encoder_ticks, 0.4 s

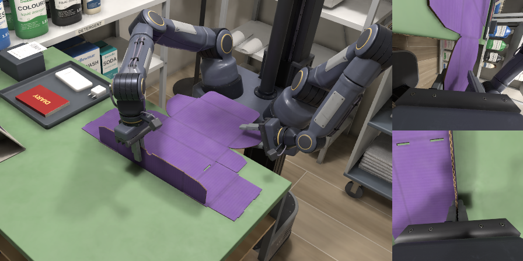R joints -1 64 43 50 -48 85 -58, 614 -41 42, -3 14 -99, 100 5 -3, 3. L joints 31 25 4 136 50 54 -69, 286 110 9, 3 -91 -42, 1 -42 91, 48. Torso joints 461. Base. Camera 1268 599 881, -64 -44 -63, -62 78 8
2041,2774,2532,2618,1504,3018,1387,3,2401,2335,2092,3593,2619,2662,1265,48,461,0,0,2048

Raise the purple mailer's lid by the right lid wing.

2045,2779,2531,2624,1504,3010,1385,0,2401,2336,2092,3592,2620,2663,1266,0,460,0,0,2048
